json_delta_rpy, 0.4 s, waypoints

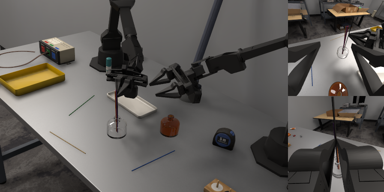R 406 6 154, 84 50 -24, 50 -86 -3, 2. L 338 113 199, 82 -43 -37, -45 -89 3, 66. Camera 1062 784 729, -62 -62 -49, -73 68 6

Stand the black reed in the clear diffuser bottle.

{"right": {"position": {"x": 1.1, "y": -2.2, "z": -27.1}, "rotation": {"roll": 0.5, "pitch": 1.1, "yaw": 0.4}, "grip": 0.00}, "left": {"rotation": {"roll": -0.1, "pitch": -0.1, "yaw": 0.1}}}
